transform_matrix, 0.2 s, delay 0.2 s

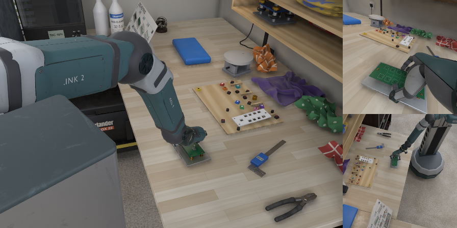R 283 -636 31, 48 -13 -87, -30 -95 -2, 32, tips 17 15 110, 16 80 110, 6 45 63. Base. Camera -286 -38 761, 60 -54 -59, -66 -75 2
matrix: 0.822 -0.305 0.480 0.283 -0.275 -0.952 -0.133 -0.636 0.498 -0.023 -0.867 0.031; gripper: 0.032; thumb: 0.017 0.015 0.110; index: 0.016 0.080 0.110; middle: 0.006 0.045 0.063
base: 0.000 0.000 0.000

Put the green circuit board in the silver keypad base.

matrix: 0.823 -0.307 0.479 0.283 -0.277 -0.951 -0.134 -0.636 0.497 -0.022 -0.868 0.023; gripper: 0.018; thumb: 0.018 0.036 0.103; index: 0.019 0.058 0.102
